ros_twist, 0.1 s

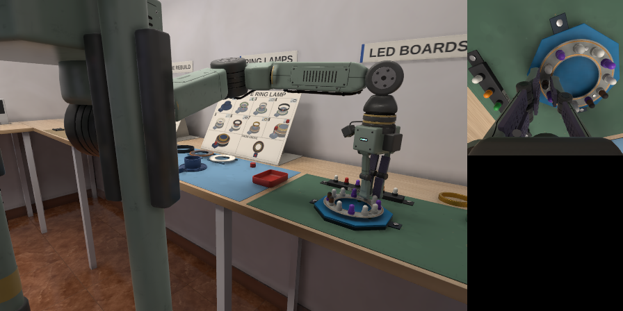R 514 -438 871, 0 0 -100, -72 69 0, 15. Base. Camera -129 -317 1096, 92 30 -25, 31 -95 0

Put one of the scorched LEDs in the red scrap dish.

twist: {linear: {x: 0.000, y: 0.000, z: 0.000}, angular: {x: 0.00, y: 0.00, z: 0.00}}
gripper: {position: 0.000}
cmd_vel: {linear: {x: 0.000, y: 0.000}, angular: {z: 0.00}}
